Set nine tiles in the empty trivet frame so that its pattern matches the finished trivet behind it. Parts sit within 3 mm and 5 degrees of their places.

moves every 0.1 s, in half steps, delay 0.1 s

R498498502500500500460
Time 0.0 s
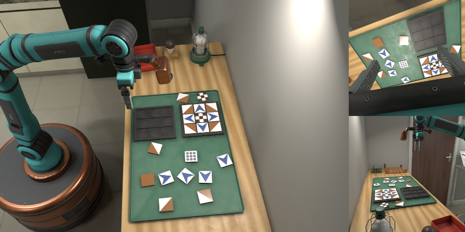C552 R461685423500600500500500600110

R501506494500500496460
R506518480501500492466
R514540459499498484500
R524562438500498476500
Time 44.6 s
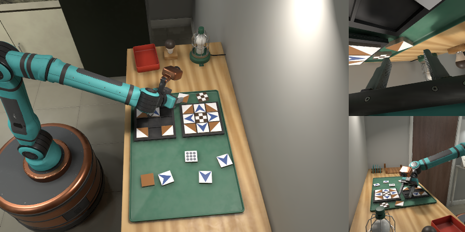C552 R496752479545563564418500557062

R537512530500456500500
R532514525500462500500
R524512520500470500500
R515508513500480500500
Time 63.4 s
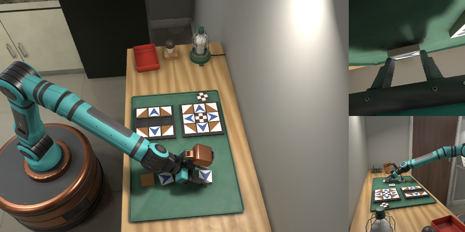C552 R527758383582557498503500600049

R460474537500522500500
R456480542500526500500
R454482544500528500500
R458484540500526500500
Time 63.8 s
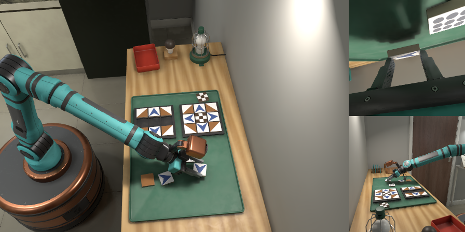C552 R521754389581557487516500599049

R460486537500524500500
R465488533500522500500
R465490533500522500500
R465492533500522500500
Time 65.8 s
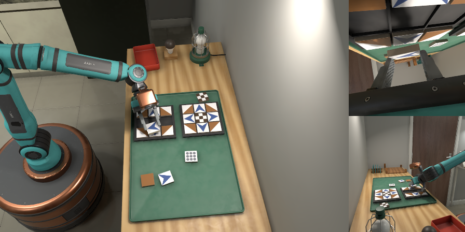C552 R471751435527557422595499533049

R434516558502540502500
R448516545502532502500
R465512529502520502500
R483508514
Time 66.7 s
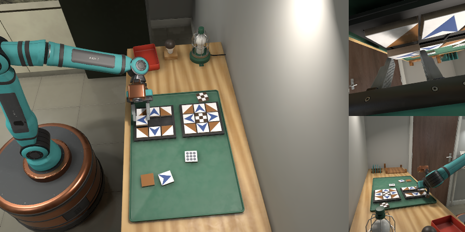C552 R459754446507557418600500508049

hold
R500498496
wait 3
R498500500
R496504500
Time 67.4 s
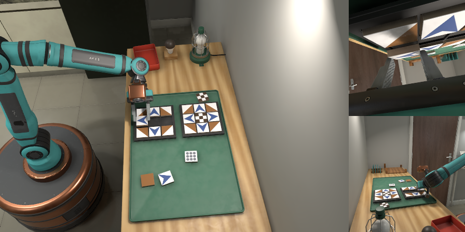C552 R459754446507558419600500508049

R496508498
R496510498
R498510498
R498510500
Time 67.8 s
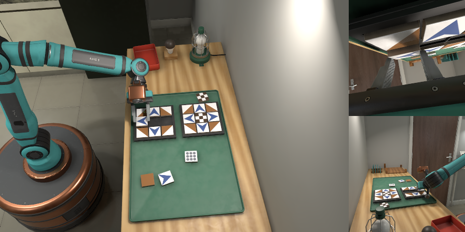C552 R459756446507557418600500509049

R500510500
hold
hold
hold
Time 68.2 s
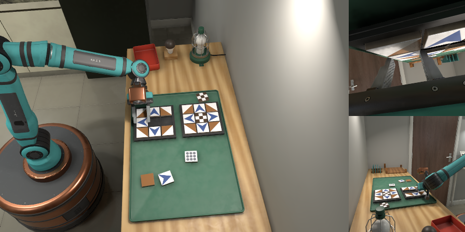C552 R459758446507557418600500508049

R498500498500500500513
hold
hold
hold
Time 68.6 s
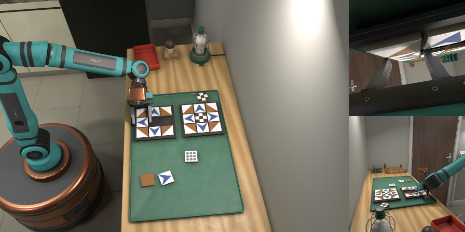C552 R459758445507557418600500508062

R498494500
R498482500
R498470496
R506468480500498500500
R516474459500494500500
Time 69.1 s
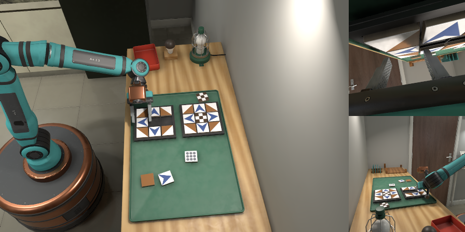C552 R459755445507557418600500509062

R528480432500492500500
R536484413500488500500
R542486397500488500500
R546490390498486500500
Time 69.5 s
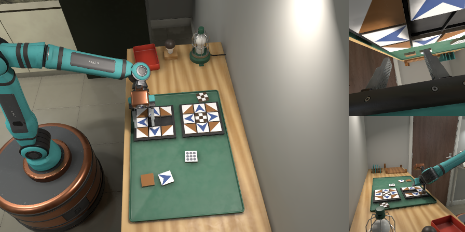C552 R463752436510558419599500512062

R549494386498486498500
R549498384500484498500
R549500384500484498500
R549502384500484500500
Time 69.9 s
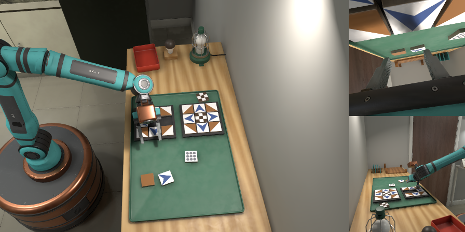C552 R472752417517558420598500520062

R549504384498486500500
R549506386498486500500
R546510392498486498500
R541514401500486498500
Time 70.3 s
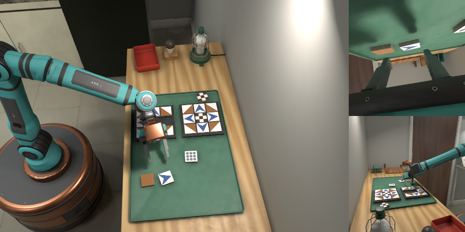C552 R480753397523558422596501529062

R533516421500490498500
R524514440500492498500
R513508467
hold
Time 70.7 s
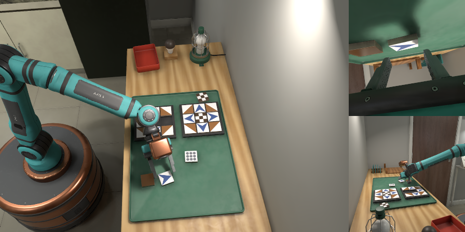C552 R487755382528558424594500535062

R500498498
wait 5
R498496502
hold
hold
R500510502
R500520502498500502500
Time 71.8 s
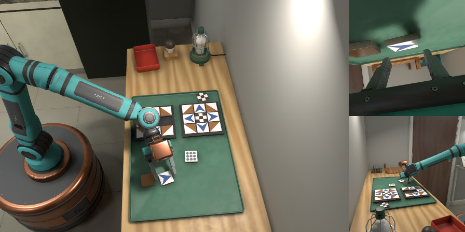C552 R488756380530558424593500536062

R500524502
R498516502
R496508502
hold
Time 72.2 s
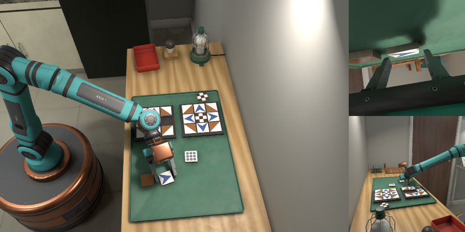C552 R488760380529557423593501536062

hold
hold
R500498502500500500482
hold
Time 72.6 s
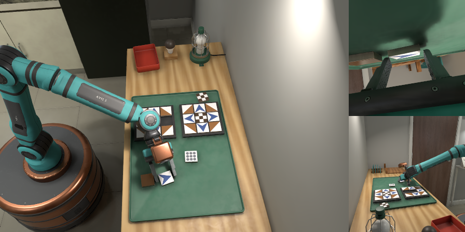C552 R488760380529557423593501536062

hold
hold
R498490500
R498476500500500498494
R497464512500502498500
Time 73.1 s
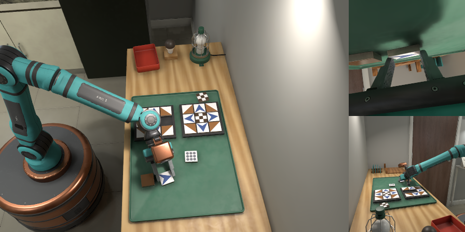C552 R488760380529557423593501536049

R497460534500504500500
R496464564500508500500
R497466594500510500500
R495470618500514500500
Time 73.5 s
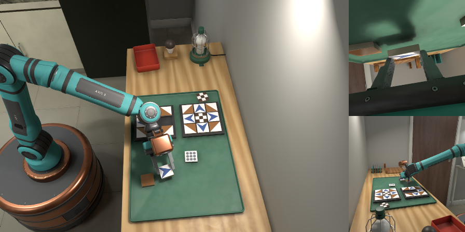C552 R488755385528557423594500534049

R496478634500516500500
R495486640500518500500
R495492642500518500500
R495494644500518500500
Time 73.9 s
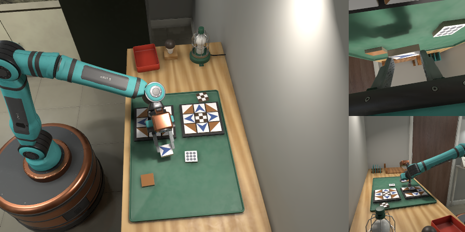C552 R487751409520557420597500524049

R495496644500516500500
R495502640502516500500
R494512630502516500500
R496518612502514502500
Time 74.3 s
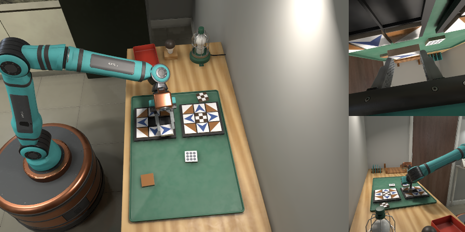C552 R487750433512557419599500515049

R496520586500512502500
R497516556
R497510530
hold
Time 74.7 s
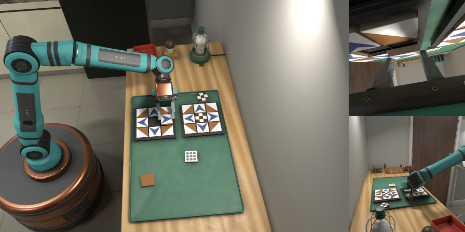C552 R486754448507557418600501509049

hold
hold
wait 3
R498498496
hold
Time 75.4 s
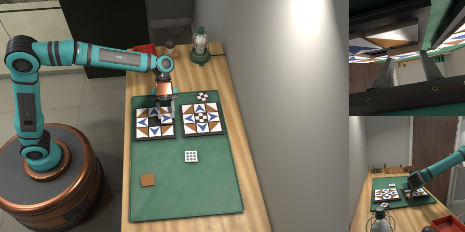C552 R486754449507557418600501508049

hold
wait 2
R498502498
R498508498
R498510498
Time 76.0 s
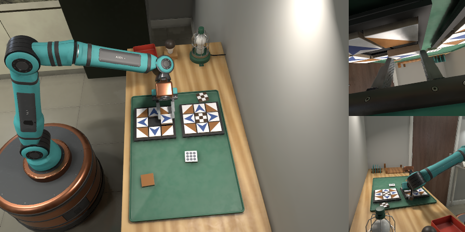C552 R486755448507557418600501508049

R498510500
R498508500500500498500
R498508500
R498506500
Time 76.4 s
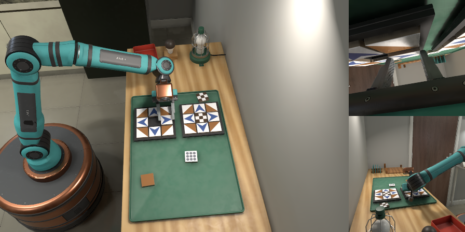C552 R486757448507557418600500508049

hold
hold
hold
R498498498500500500513
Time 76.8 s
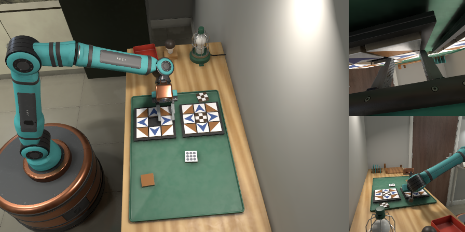C552 R486758448507557418600500509049

hold
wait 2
R498496500
R498484500
R502470502
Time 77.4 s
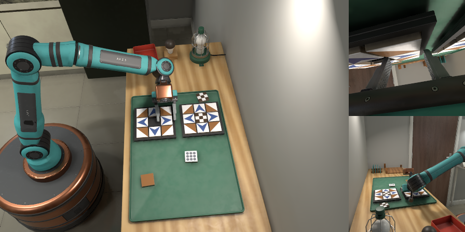C552 R486758448507557418600500509062

R515466513502498500500
R533470529504496500500
R560478552506492501500
R580484568506488501500
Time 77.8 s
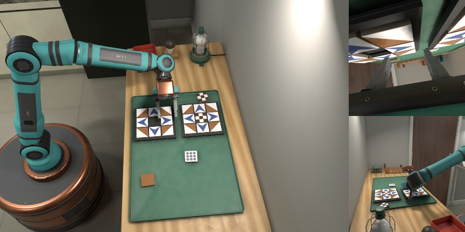C552 R489753450508558419600500509062

R593490581508486501500
R599496585508484501500
R602498590510484501500
R602502588510484501500
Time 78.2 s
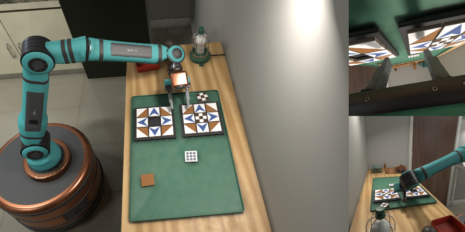C552 R504752463513561422599500517062

R599508585508486501500
R589514576508488501500
R573518561506490501500
R552516543506492501500
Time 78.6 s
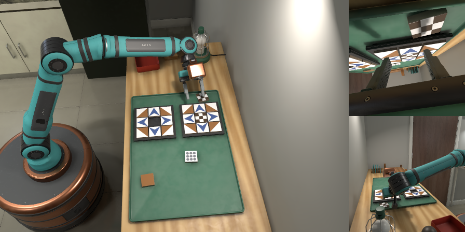C552 R521753478518565427597501525062

R530510525
hold
R502498502500498498500
hold
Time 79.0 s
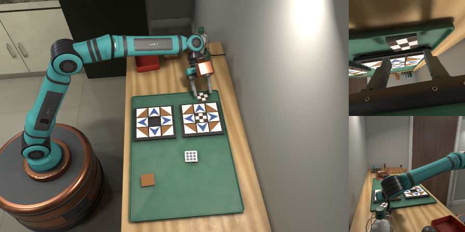C552 R528756484521567429596500528062

hold
R498498498
R498506498
R496518498
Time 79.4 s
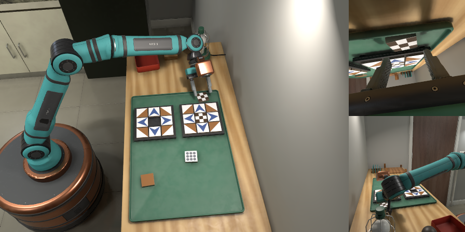C552 R528755484521567429596500529062

R496524498
R498520498
R498510498
R498504498
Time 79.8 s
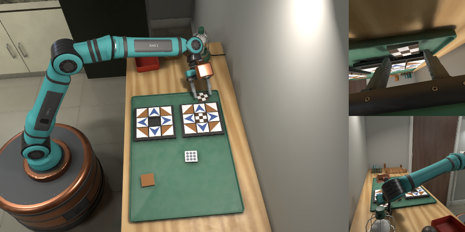C552 R528759484522567429596500529062

hold
hold
R498498498500500500482
hold
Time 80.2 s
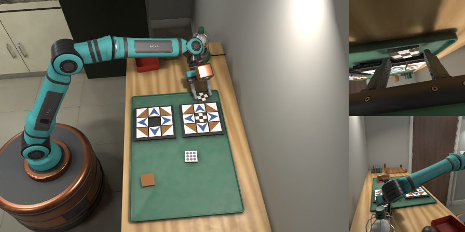C552 R528760484522567429596500529062

hold
hold
R498490498
R498476498502500500494
R492466495502496500500
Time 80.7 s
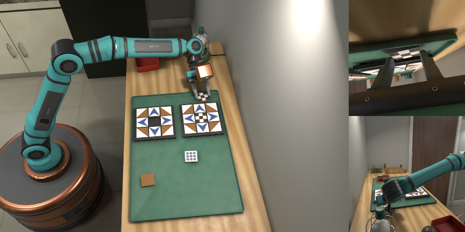C552 R528760484521567429596500529049

R481466488500488500500
R468472479500478500500
R455474468500468500500
R443476461500460500500
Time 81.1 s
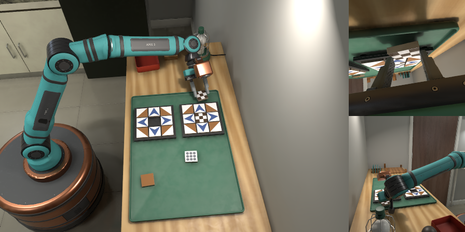C552 R527756483524567430595500532049

R438478458500456498500
R434482456500454498500
R434486456502452500500
R434490456502452500500
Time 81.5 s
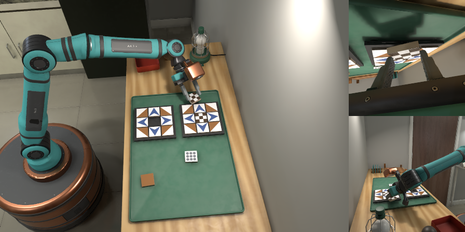C552 R517752477540567437585500553049

R434492456502452500500
R434494456500454500500
R434494456500454500500
R434494456500454500500
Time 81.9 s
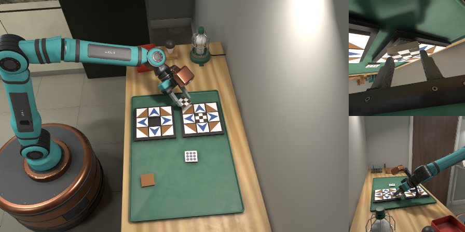C552 R505751468557567453563500577049

R434494458502454498500
R434494458502454498500
R434498458500454500500
R436500458500454500500
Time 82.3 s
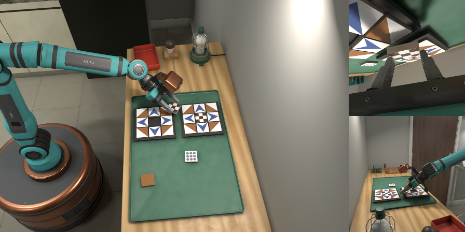C552 R494751461568567471540500592049

R439502460500458500500
R445502465500462500500
R449506467500466500500
R453508470500466500500
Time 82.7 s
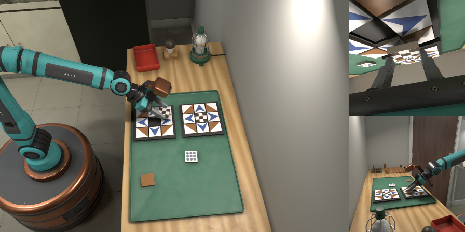C552 R484751454573567489515500599049

R456510472500470500500
R462510478500474500500
R471508485500480500500
hold
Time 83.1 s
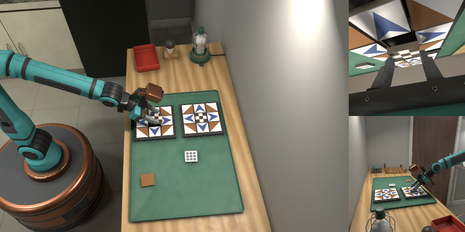C552 R477753450574567501499499600049

hold
hold
R498498500
hold
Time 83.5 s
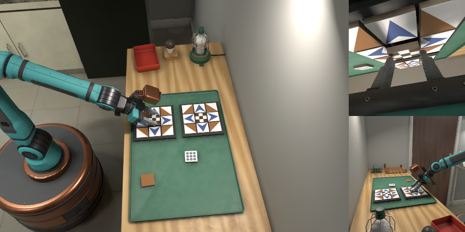C552 R474754448574567506492500600049

R498498500
R498502500500500498500
R498508500
R498510500
R500510500
R500506502
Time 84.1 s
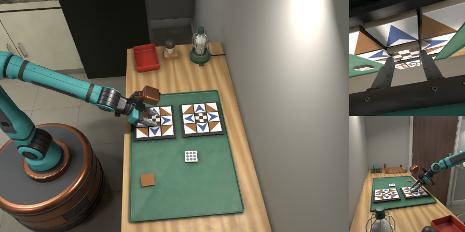C552 R474755448574567506492499600049

R498504502
hold
R498498500
hold
